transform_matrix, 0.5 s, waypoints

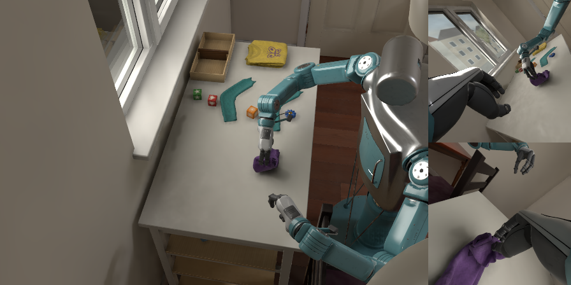R 515 -95 67, 9 21 -97, 33 91 23, 1, tips 14 35 124, 22 52 126, 3 52 127. L 540 222 233, 17 -47 -87, -30 81 -50, 27, tips 15 -26 124, 21 -67 125, 4 -68 125. Base. Camera 758 910 1423, -3 -64 -77, -99 12 -6
right matrix: -0.938 0.335 0.088 0.515 0.346 0.915 0.209 -0.095 -0.011 0.227 -0.974 0.067; gripper: 0.001; thumb: 0.014 0.035 0.124; index: 0.022 0.052 0.126; middle: 0.003 0.052 0.127
left matrix: -0.937 -0.303 0.172 0.540 -0.348 0.812 -0.469 0.222 0.002 -0.499 -0.866 0.233; gripper: 0.027; thumb: 0.015 -0.026 0.124; index: 0.021 -0.067 0.125; middle: 0.004 -0.068 0.125
base: 0.000 0.000 0.000

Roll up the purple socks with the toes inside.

right matrix: -0.780 0.561 0.278 0.503 0.626 0.708 0.326 -0.124 -0.014 0.428 -0.904 0.058; gripper: 0.000; thumb: 0.020 0.076 0.103; index: 0.018 0.023 0.110; middle: 0.006 0.033 0.117
left matrix: -0.937 -0.303 0.172 0.540 -0.348 0.812 -0.468 0.222 0.002 -0.498 -0.867 0.232; middle: 0.004 -0.067 0.125
